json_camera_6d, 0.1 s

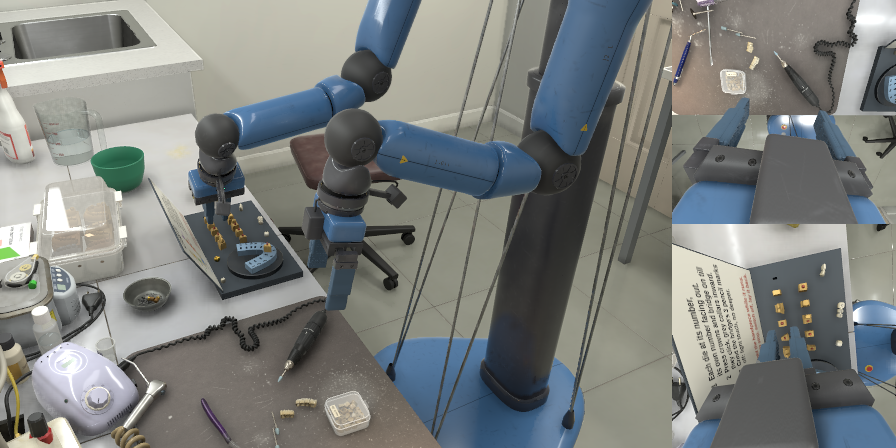R -239 -21 1238, -16 58 80, 90 -24 36, 19. L -14 81 907, -16 86 48, -27 -51 82, 94. Base. Camera 716, -1 -85 -53
{"right": {"position": [-0.239, -0.021, 1.238], "rotation": [-0.402, -0.776, 0.486, 0.901, -0.241, 0.360], "gripper": 0.019}, "left": {"position": [-0.014, 0.081, 0.907], "rotation": [-0.948, 0.000, -0.318, -0.274, -0.509, 0.816], "gripper": 0.094}, "base": [0.000, 0.000, 0.000]}

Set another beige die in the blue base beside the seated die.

{"right": {"position": [-0.243, -0.011, 1.246], "rotation": [-0.403, -0.792, 0.458, 0.896, -0.241, 0.372], "gripper": 0.019}, "left": {"position": [-0.014, 0.082, 0.907], "rotation": [-0.948, 0.002, -0.319, -0.275, -0.511, 0.814], "gripper": 0.094}, "base": [0.000, 0.000, 0.000]}
